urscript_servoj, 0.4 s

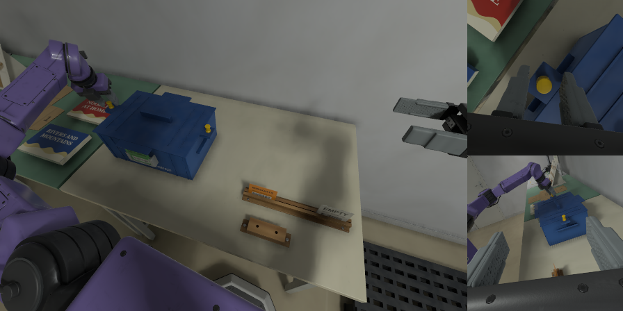R joints 155 36 9 100 78 -91 98, 492 -141 378, -3 100 -7, 99 2 -15, 94. L joints 126 91 62 76 53 91 -9, 472 696 170, 31 21 -93, 55 -84 -1, 38. Torso joints 686. Base. Head 25 52. Camera 119 32 615, 56 26 -79, 42 -91 0
servoj([2.7114, 0.6260, 0.1643, 1.7540, 1.3564, -1.5795, 1.7162]) # right
rq_move(0) # right
servoj([2.2018, 1.5913, 1.0768, 1.3273, 0.9236, 1.5962, -0.1550]) # left
rq_move(152) # left
set_torso([0.686])
set_base([0.000, 0.000, 0.0000])
set_head([0.4301, 0.9076])

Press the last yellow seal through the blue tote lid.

servoj([2.2712, 1.5916, 1.1447, 1.3439, 0.8158, 1.7736, -0.2394]) # left
set_base([0.000, 0.000, 0.0003])
